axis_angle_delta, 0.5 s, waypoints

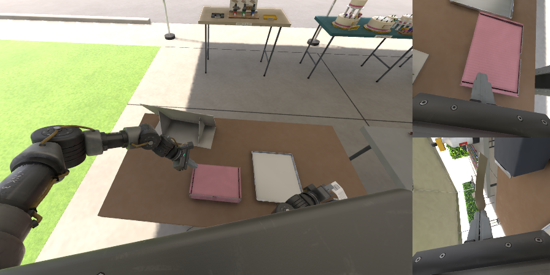R 236 -585 946, 26 -95 -16, -4 15 -99, 0. L 452 -13 928, -15 -57 -81, -97 25 0, 0. Base. Head -10 54. Camera 121 -11 1616, 58 -10 -81, -17 -98 0

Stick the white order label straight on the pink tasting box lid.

right position: 3.7 11.5 0.4; rotation: -0.02 -0.02 1.00 41.2
left position: 0.0 -0.1 0.0; rotation: 0.28 -0.94 0.20 0.2; gripper: 0.1
base: 0.0 0.0 0.0
head: 0.1 -0.1
